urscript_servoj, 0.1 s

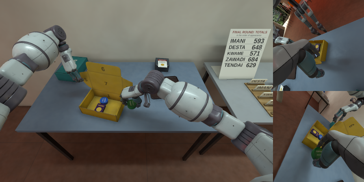R joints 43 38 -46 113 47 -67 -12, 606 -68 129, 15 -9 -98, 48 88 -1, 50, tips 22 21 153, 30 92 155, 5 91 155. L joints 83 21 -60 38 83 -105 -152, 848 250 195, 28 -13 -95, 92 32 23, 64, tips 21 -16 153, 30 -101 155, 6 -100 155. Torso joints 550. Base. Head -10 47. Camera 132 -13 749, 67 -12 -73, -17 -98 0
servoj([0.7523, 0.6619, -0.8054, 1.9758, 0.8285, -1.1719, -0.2162]) # right
rq_move(147) # right
set_thumb([0.022, 0.021, 0.153]) # right
set_index([0.030, 0.092, 0.155]) # right
set_middle([0.005, 0.091, 0.155]) # right
servoj([1.4466, 0.3704, -1.0519, 0.6559, 1.4545, -1.8306, -2.6489]) # left
rq_move(118) # left
set_thumb([0.021, -0.016, 0.153]) # left
set_index([0.030, -0.101, 0.155]) # left
set_middle([0.006, -0.100, 0.155]) # left
set_torso([0.550])
set_base([0.000, 0.000, 0.0000])
set_head([-0.1753, 0.8208])

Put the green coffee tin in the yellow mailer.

servoj([0.8146, 0.5657, -0.8404, 1.8811, 0.8196, -1.1862, -0.2425]) # right
rq_move(179) # right
set_thumb([0.023, 0.033, 0.152]) # right
set_index([0.030, 0.083, 0.154]) # right
set_middle([0.006, 0.086, 0.154]) # right
rq_move(117) # left
set_base([0.000, 0.000, 0.0003])
